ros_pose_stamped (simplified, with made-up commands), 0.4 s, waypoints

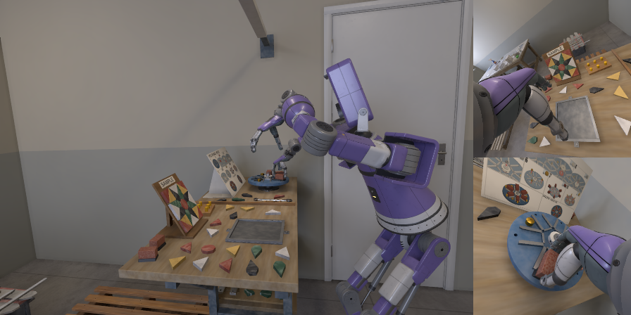R 266 -627 97, 0 0 -100, 64 -77 0, 54, tips 15 7 124, 24 75 125, 6 76 125, -10 43 55. L 478 -79 343, 0 0 -100, -100 0 0, 96, tips 15 12 123, 21 -106 124, 4 -106 125, -13 -107 122. Base. Camera 762 1050 480, -13 -98 -15, -99 14 -5
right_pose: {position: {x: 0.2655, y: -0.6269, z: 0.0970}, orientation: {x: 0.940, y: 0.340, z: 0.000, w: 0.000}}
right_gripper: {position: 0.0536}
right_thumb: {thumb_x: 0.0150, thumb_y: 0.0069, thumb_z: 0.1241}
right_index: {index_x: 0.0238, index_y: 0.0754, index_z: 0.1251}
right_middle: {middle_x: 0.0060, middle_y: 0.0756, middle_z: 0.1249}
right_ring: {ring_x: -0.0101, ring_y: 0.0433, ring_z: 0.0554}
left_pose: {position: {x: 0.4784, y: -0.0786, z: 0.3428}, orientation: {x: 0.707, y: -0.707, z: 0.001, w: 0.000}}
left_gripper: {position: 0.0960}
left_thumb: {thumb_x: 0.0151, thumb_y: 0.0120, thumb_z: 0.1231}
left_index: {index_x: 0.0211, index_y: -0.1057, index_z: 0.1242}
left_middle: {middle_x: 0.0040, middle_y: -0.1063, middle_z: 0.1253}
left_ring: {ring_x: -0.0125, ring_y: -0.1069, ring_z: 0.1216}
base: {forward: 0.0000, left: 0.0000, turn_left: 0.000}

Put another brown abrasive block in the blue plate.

right_pose: {position: {x: 0.2726, y: -0.6363, z: 0.0960}, orientation: {x: 0.940, y: 0.340, z: 0.002, w: 0.000}}
right_gripper: {position: 0.0389}
right_thumb: {thumb_x: 0.0175, thumb_y: 0.0315, thumb_z: 0.1214}
right_index: {index_x: 0.0228, index_y: 0.0642, index_z: 0.1233}
right_middle: {middle_x: 0.0058, middle_y: 0.0662, middle_z: 0.1224}
right_ring: {ring_x: -0.0101, ring_y: 0.0434, ring_z: 0.0553}
left_pose: {position: {x: 0.4786, y: -0.0787, z: 0.3427}, orientation: {x: 0.707, y: -0.707, z: 0.000, w: 0.000}}
base: {forward: -0.0001, left: -0.0001, turn_left: 0.000}
